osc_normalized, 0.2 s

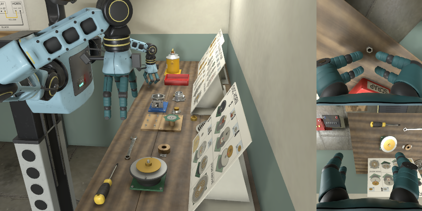R 359 -362 352, 0 0 -100, 0 100 0, 112, tips 19 -66 131, 19 66 131, -19 66 131, -19 -66 131. L 266 678 14, -1 0 -100, -54 84 0, 23, tips 19 19 109, 19 -19 109, -19 -19 109, -19 20 109. Base. Camera 541 -1017 644, -13 90 -41, 99 13 -3

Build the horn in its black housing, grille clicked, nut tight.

[0.000, 0.000, 0.000, 0.000, 0.000, 0.000, -1.00, 0.000, 0.000, 0.000, 0.000, 0.000, 0.000, 0.000, 0.000, 0.000, 0.000, 0.000, 0.000, 0.002, 0.002, -0.030, -0.003, 0.002, 0.072, 0.59, 0.000, 0.000, 0.000, 0.000, 0.000, 0.000, 0.000, 0.000, 0.000, 0.000, 0.000, 0.000, 0.000, 0.000, 0.000]
